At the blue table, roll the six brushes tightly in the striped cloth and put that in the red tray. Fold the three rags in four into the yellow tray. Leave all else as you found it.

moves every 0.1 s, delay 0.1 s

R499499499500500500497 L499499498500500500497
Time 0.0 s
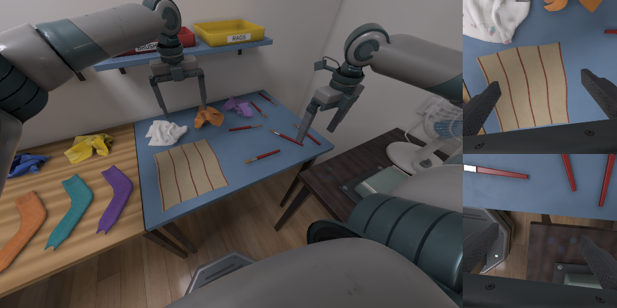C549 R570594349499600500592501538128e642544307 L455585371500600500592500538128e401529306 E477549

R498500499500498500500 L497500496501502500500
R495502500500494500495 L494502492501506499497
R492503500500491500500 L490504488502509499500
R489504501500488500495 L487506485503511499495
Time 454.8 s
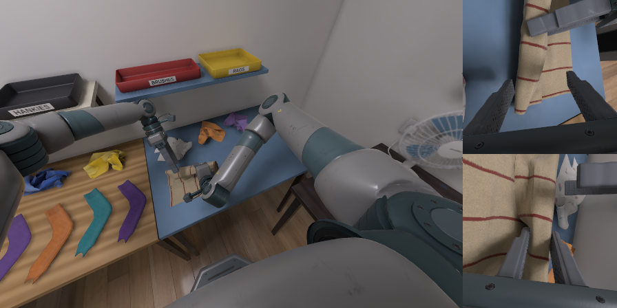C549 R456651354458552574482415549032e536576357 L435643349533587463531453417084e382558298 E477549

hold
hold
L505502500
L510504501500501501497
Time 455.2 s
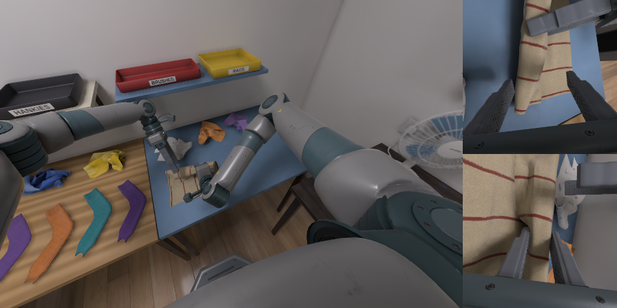C549 R456651354458552574482415549032e536576358 L435643349533587463531453417084e382558298 E477549

L515507502500502502500
L517508503500502503497
L517510503501501503500
L515509502
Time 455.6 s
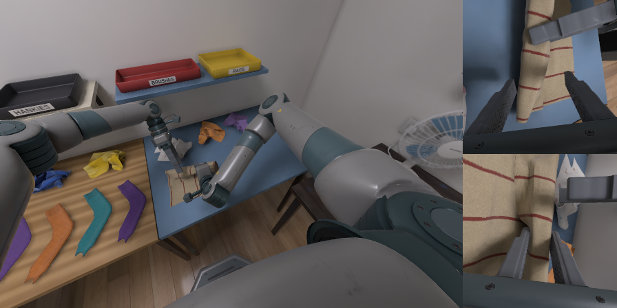C549 R456651354458552574482415549032e536576358 L440646350530587462530453417078e386560301 E477549

L511509500500500501500
L509508499499500500496
L507508498497500499500
L507507497497500499500
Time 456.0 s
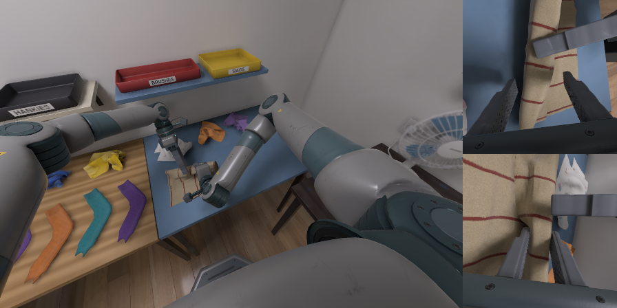C549 R456651354458552574482415549032e536576358 L444649350529588462531454417074e390562303 E477549

L506507496496500499500
L506506496496500498496
L505505496496500498500
L504503497
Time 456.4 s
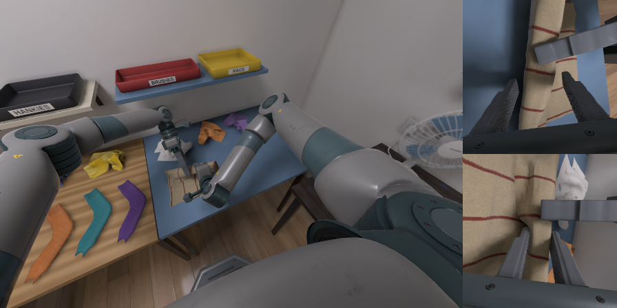C549 R456651354458552574482415549032e536576358 L446652350530585458530449419070e394566304 E477549

hold
hold
L500500499500500500500
hold
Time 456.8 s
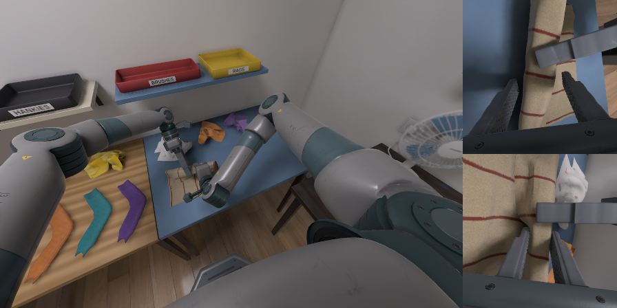C549 R456651354458552574482415549032e536576357 L447653349531584456529447420070e395568304 E477549

hold
L500499498500500500496
L501499497
L501499496500500500496e503498502
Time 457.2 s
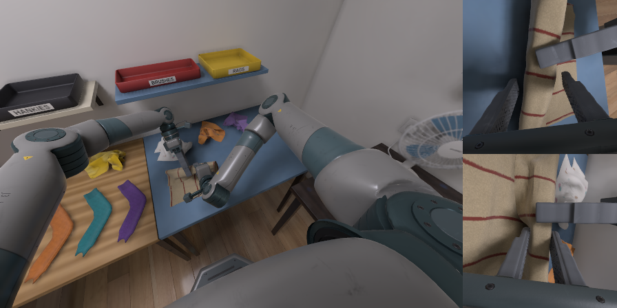C549 R456651354458552574482415549032e536576357 L447654349531584456529447420065e395568304 E477549

L501499496
L501498496500500500496
L502498496
L501498497500500500496
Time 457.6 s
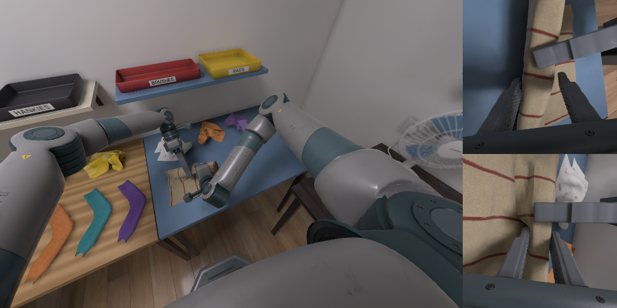C549 R456651354458552574482415549032e536577358 L448654348531584455529447420057e395567304 E477549

L501498497
L501498498500500500496
L501498498
L501498498500500500496
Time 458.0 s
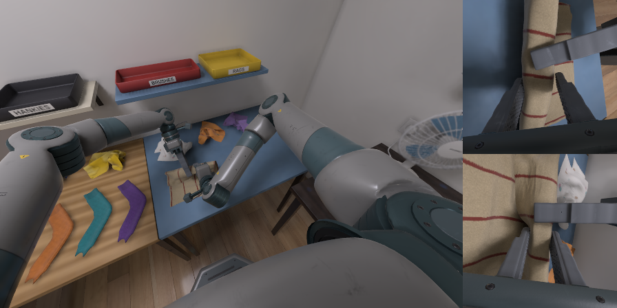C549 R456651354458552574482415549032e536576358 L448653348531584455529447420050e394567304 E477549

hold
L500499499500500500496
hold
L500499499500500500496
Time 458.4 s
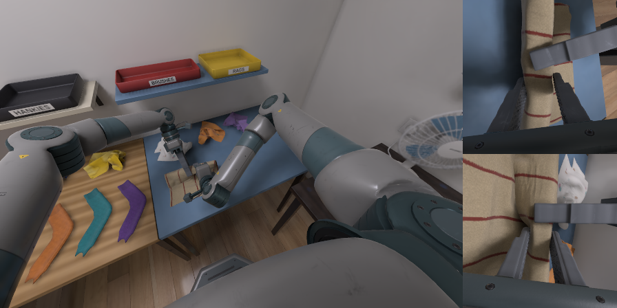C549 R456651354458552574482415549032e536576358 L448653348531584455529447420042e394567304 E477549

L500499498
L500499498500500500496
hold
L500499498500500500496
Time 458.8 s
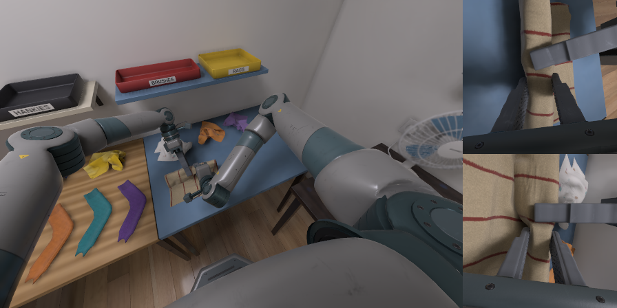C549 R456651354458552574482415549032e536576358 L448653348531584455529447420036e394567304 E477549

hold
L500499499500500500496
hold
hold
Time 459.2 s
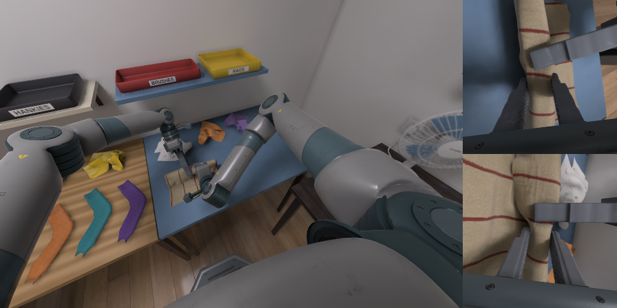C549 R456651354458552574482415549032e536576358 L448653348531584456529447420033e394567304 E477549

L501499498
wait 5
L500499498
hold
hold
L500499498
hold
hold
hold
L500499498
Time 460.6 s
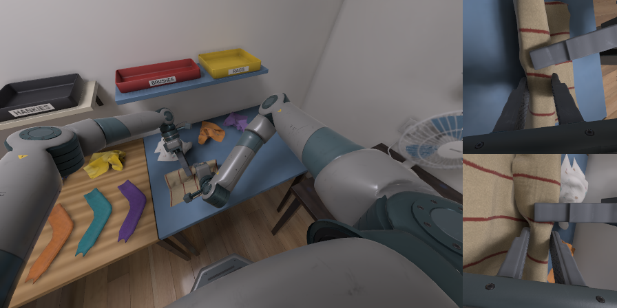C549 R456651354458552574482415549032e536576358 L448653347531584456529447420033e394567304 E477549

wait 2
R501500498500500500505 L501500496500500500505
R502500496 L502500494
R503501494 L502501492
R503501493 L502500491
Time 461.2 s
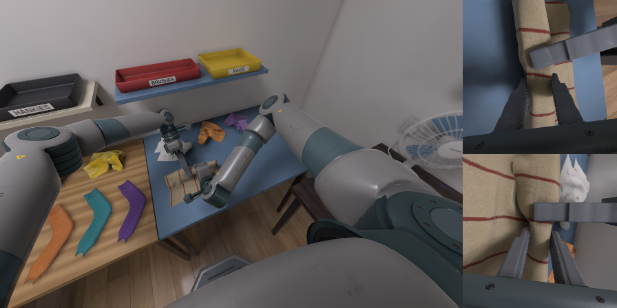C549 R457651353458553574481415550032e536577357 L448654346531584456529448420032e393567304 E477549

R502501493 L502501491
R502501493 L502501492
R502501494 L502501492
R503501494 L503501492
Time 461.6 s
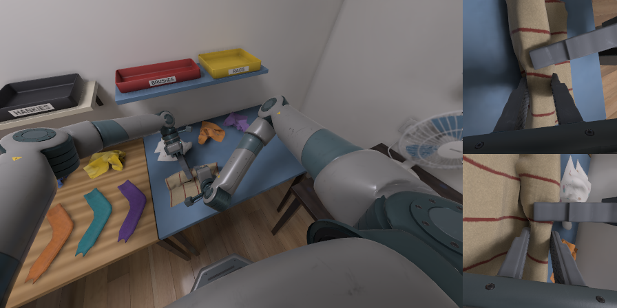C549 R457652351458553574481415550032e536579357 L449655344531584456529448420032e392567303 E477549

R503502494 L503501492
R503502493 L502501492
R502502493 L502501491
R502501493 L502501491
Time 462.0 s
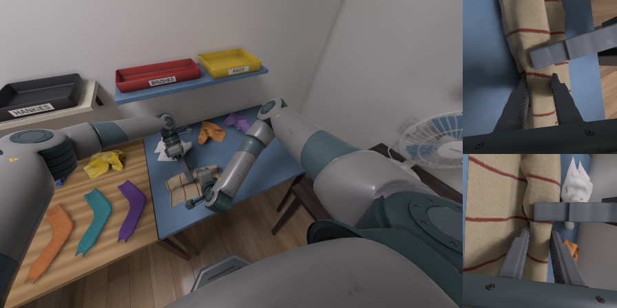C549 R458653348458553574481415550032e535581356 L450656342531584456529448420032e390567302 E477549

R503501493 L503501492
R503501494e503510497 L503501492
R502501494e506513497 L502501493
R502501495e508514497 L502500494
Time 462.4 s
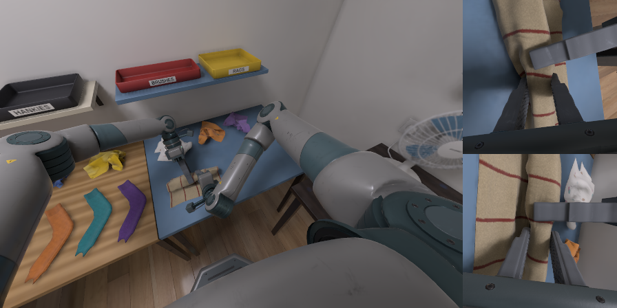C549 R459654346458553574481415550032e535583356 L451657340531584456529448420032e389568301 E477549

Re506509498 L501499496
hold
hold
hold
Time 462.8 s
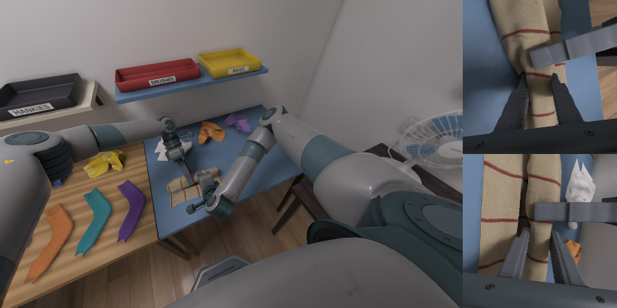C549 R459654345458553574481415550032e537586355 L451657339531584456529448420032e388568301 E477549

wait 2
R500497500501501500512
R500496501501500500514
R501494499500500500500 L500498498499500500505
R503494495 L500499499500500500500
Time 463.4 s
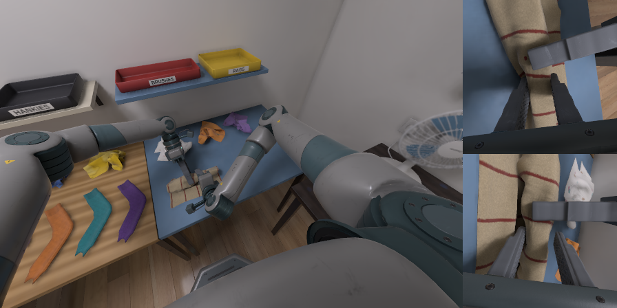C549 R459654346458552574482415549046e537586355 L451657339531584456529447420032e388568301 E477549

R505493491498499500500
R506492489497498500500 L500499499
R506491489495498500500
R506492491494498500505
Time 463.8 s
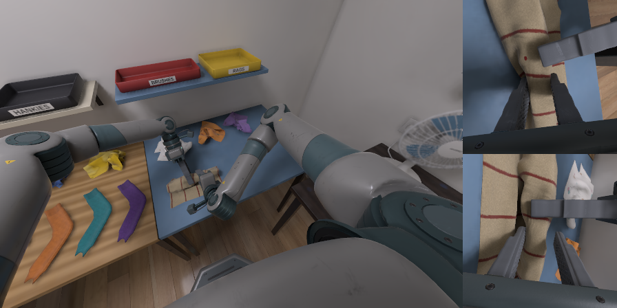C549 R461651343457554572481417552046e538585356 L451657339531584455529447420032e389568301 E477549

R507493495492498499500
R508493499490497499507
R511493501487497498500e531470509
R512494501485496498500e536466508
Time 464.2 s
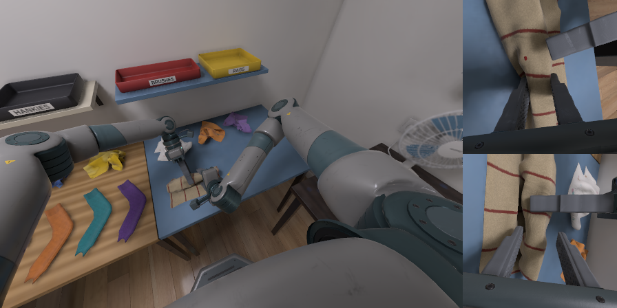C549 R464649342456562564478423560054e544581357 L451657339531584456529447420032e389568301 E477549

R511494500486496498500
R509495499488497499500
R506496499
R503498499496499500503
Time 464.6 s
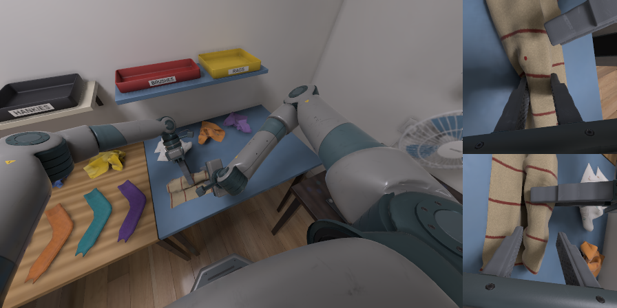C549 R467647342454573551474434571054e556570360 L451657339531584456529447420032e388568301 E477549

hold
hold
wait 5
R499500499
hold
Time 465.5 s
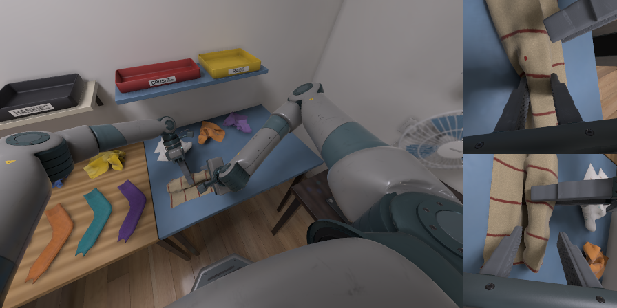C549 R468647342454574549474436572057e559568360 L451657339531584456529447420032e388568301 E477549

hold
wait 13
R502499500497500499500 L500500500504500501500
R504498501494499498503 L500501500508500503500e494490498
R506497503491498498500 L499502501512500504500
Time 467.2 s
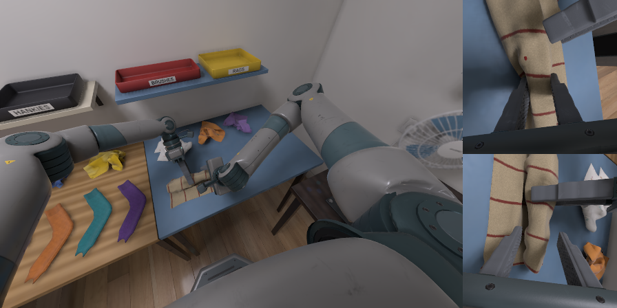C549 R468647342454574549474436573057e559568360 L451657339531585456529448420032e388568301 E477549

R508496503488498498500 L499502502514500505500
R508496503487498498500 L498503503515500505500
R506496504486499498500 L498502503515500506500
R504497504487499497500 L498502504515500505500e494483498
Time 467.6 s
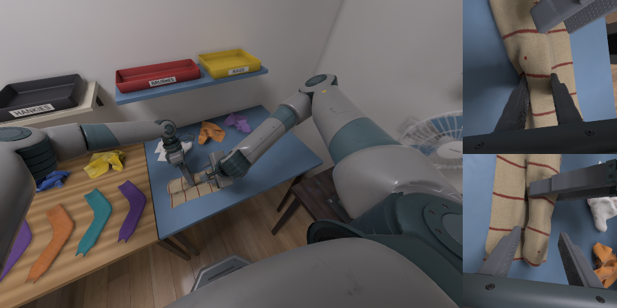C549 R470647344455581537471447580060e566561360 L450659340525592471532464413032e383562299 E477549

R502497504487499496500 L498502504514500505500e495483498
R501497505487499496500 L498502504514500505500
R499497506486500496500e498471500 L498502504514500505500
R498496507486500496500e495472500 L498501505512500504500
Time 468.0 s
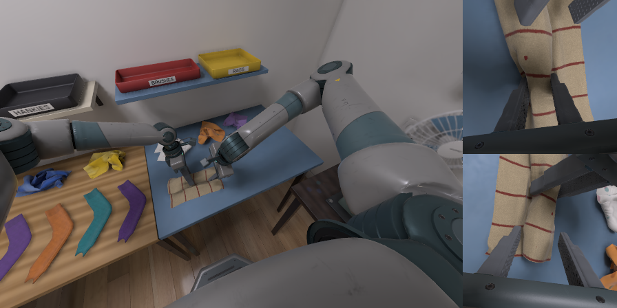C549 R471646346458588523468462587060e570552359 L450659341519598488534482408032e381555298 E477549

R498497508487500495503 L498500506510500503500
R498499508487500495500 L497500506508500502500
R497499509487500495500 L497499507506500502500
R496499510487500495500 L496499510505500502500
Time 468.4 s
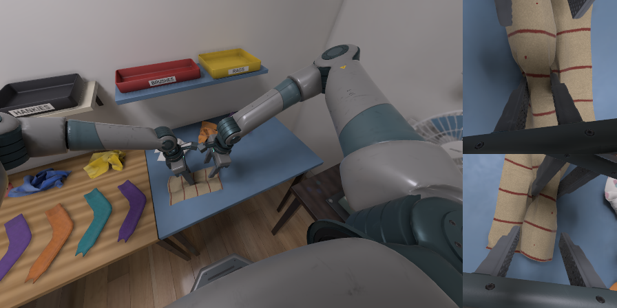C549 R471645349463593507466480592063e568543359 L449660344514599501534496406032e380551298 E477549

R496499510486500495500 L495499512504500502500
R495499511486500495500 L495499514504500501500
R495499510487500495500 L494499515504500501500
R495498509488500495500 L494499515
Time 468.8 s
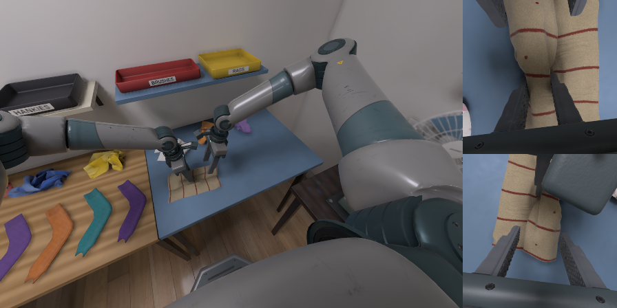C549 R469645353469595491466498594063e564541360 L447660348512599507534502406032e381551298 E477549

R496498508489500496500 L495499513503500501500
R496498507491501497500 L496499510
R497499505493500498500 L497499508502500501500
R498499503496500498500 L498499505
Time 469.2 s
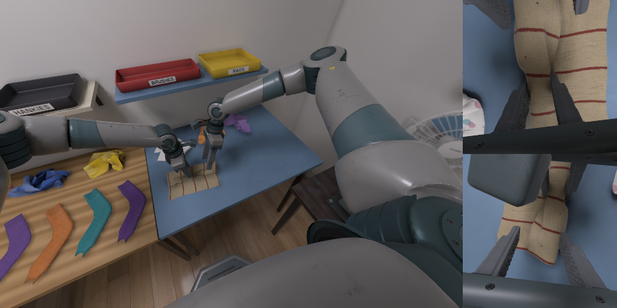C549 R468645357474594477466513593063e561545360 L446660353511599510534506406032e382552298 E477549

hold
L499499499501500500500
hold
hold
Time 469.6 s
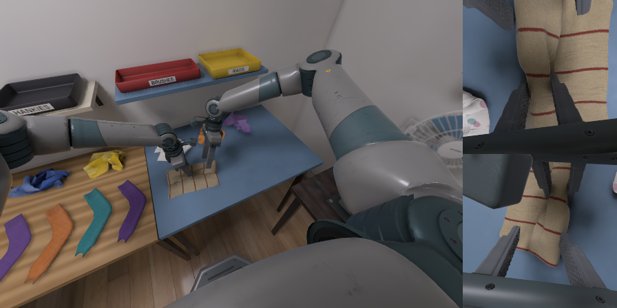C549 R467645358475593474466517592063e559547361 L445660355511599511534507406032e382552298 E477549

L500499499
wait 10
R500499498500500500503 L500499499501500500500
R499499499499500500500 L500498499503500501500
L500497498507500503500e502491501
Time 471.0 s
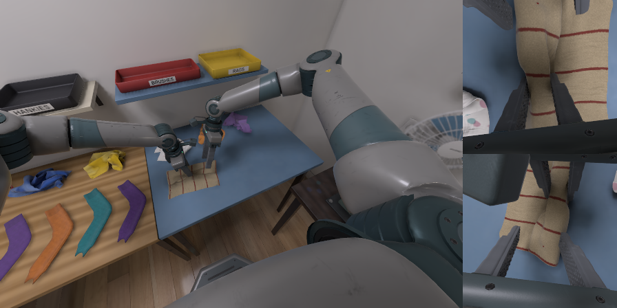C549 R467645358475593474466517593066e559547361 L445660355511599511534507406032e382552298 E477549

R498499500498500499500e491503501 L500496497510500504500
R498498499497500498500 L500495497512500504500
R498498499497500498500 L501495496513500505500
R498499499497500498503 L501495496514500505500
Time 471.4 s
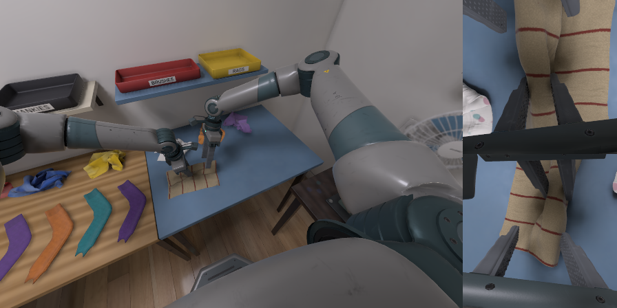C549 R466645358476593471466520592066e558547361 L445660354507597522534518408032e382548298 E477549

R498499499497500498500 L501495496515500505500
R498499500497500498500 L501496496515500505500
R497499499497500498500 L501496496515500505500
R496499498497499497500 L501496497515500506500
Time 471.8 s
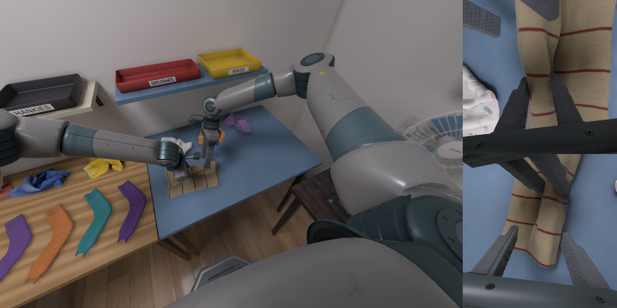C549 R466645358479592468467524591069e556549361 L445658353500592539532537413032e381549298 E477549

R496499497498499497500 L501496497516500506500
R495500496498499496503 L501496497517500506500
R494500496498499496500 L501496496518500506500e505524502
R493500495498499496500 L502495496519500507500e508524504
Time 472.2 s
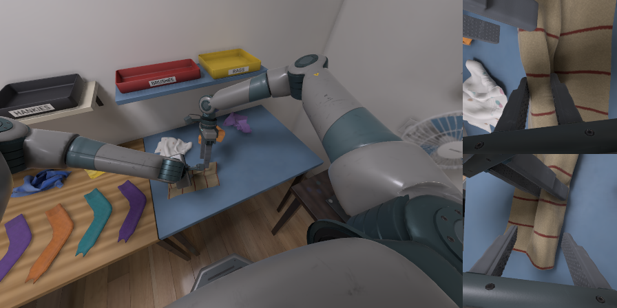C549 R464645358482592464467529590072e552550361 L446657352494583556529555422032e381556297 E477549

R493500496499499496500 L502495496518500507500e510526504
R494500496499499496500 L501495497517500506500e504531499
R494500496499499496500 L501495497516500505500e499537494
R494500496499499496500 L501495496514500505500e498540491
